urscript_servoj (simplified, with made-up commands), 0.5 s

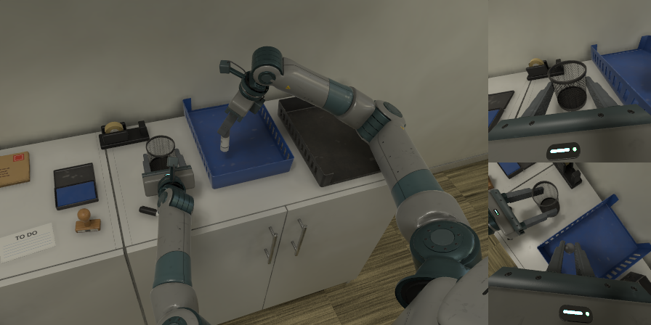R joints 61 66 -38 101 -108 96 23, 639 -509 157, 38 1 -93, 3 -100 0, 23. L joints 68 -22 -80 39 -154 19 40, 789 -407 56, 63 -70 -34, -74 -67 0, 79. Torso joints 615. Camera 284 247 959, 24 -62 -75, -90 -43 7
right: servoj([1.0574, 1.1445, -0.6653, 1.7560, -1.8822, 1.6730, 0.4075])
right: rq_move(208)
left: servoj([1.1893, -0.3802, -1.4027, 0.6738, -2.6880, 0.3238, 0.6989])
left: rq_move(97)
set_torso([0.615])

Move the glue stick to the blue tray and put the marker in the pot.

right: servoj([0.9519, 1.1729, -0.6759, 1.7805, -1.9086, 1.5660, 0.4201])
right: rq_move(220)
left: servoj([1.1886, -0.3799, -1.4012, 0.6746, -2.6914, 0.3238, 0.7001])
left: rq_move(109)
